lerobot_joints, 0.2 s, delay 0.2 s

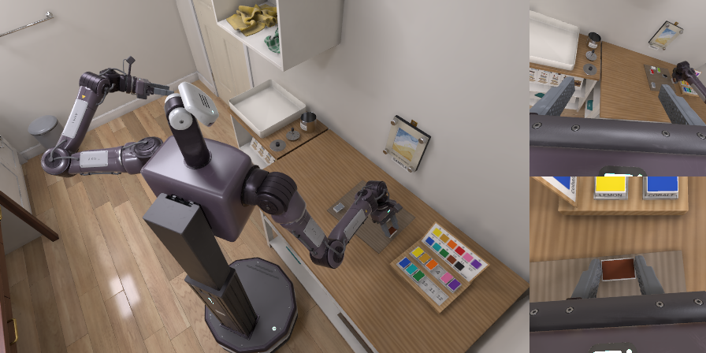R joints -5 32 9 83 5 -92 -81, 366 -579 49, -24 -49 -84, -90 43 0, 44. L joints 87 121 -57 121 -53 54 -78, 372 367 542, 57 -66 -48, -56 -75 36, 110. Torso joints 809. Base. Camera -377 -484 1260, 53 34 -78, 41 -90 -11
{"right_j1.pos": -4.8, "right_j2.pos": 31.9, "right_j3.pos": 9.4, "right_j4.pos": 82.6, "right_j5.pos": 5.2, "right_j6.pos": -92.4, "right_j7.pos": -80.7, "right_grip.pos": 40, "left_j1.pos": 87.4, "left_j2.pos": 121.3, "left_j3.pos": -56.5, "left_j4.pos": 120.8, "left_j5.pos": -53.4, "left_j6.pos": 54.2, "left_j7.pos": -77.7, "left_grip.pos": 100, "t1.pos": 808.8, "forward.pos": 0.0, "left.pos": 0.0, "turn_left.pos": 0.0}

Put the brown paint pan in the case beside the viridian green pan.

{"right_j1.pos": -11.9, "right_j2.pos": 31.2, "right_j3.pos": 22.0, "right_j4.pos": 88.0, "right_j5.pos": 3.1, "right_j6.pos": -92.4, "right_j7.pos": -86.0, "right_grip.pos": 36, "left_j1.pos": 87.5, "left_j2.pos": 121.4, "left_j3.pos": -56.5, "left_j4.pos": 120.8, "left_j5.pos": -53.4, "left_j6.pos": 54.3, "left_j7.pos": -77.7, "left_grip.pos": 100, "t1.pos": 808.8, "forward.pos": 0.0, "left.pos": 0.1, "turn_left.pos": 0.0}
